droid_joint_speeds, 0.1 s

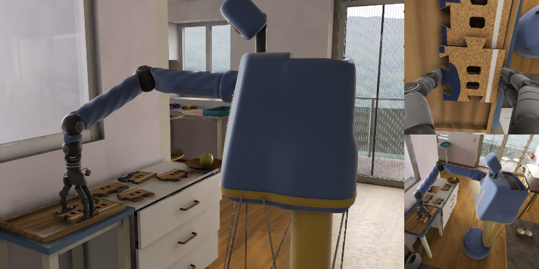R joints 96 16 -116 88 -66 7 1, 807 -6 50, 0 0 -100, -95 32 0, 124, tips 0 -76 177, 15 71 178, -15 71 178. Torso joints 692. Base. Camera -104 1417 653, 25 -95 -18, -97 -25 -1

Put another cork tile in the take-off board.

[0.00, 0.00, 0.00, 0.00, 0.00, 0.00, 0.00, 0.28, 0.000, 0.000, 0.000, 0.000, 0.000, 0.000, 0.000, 0.000, 0.000, 0.000, 0.000, 0.000, 0.00]
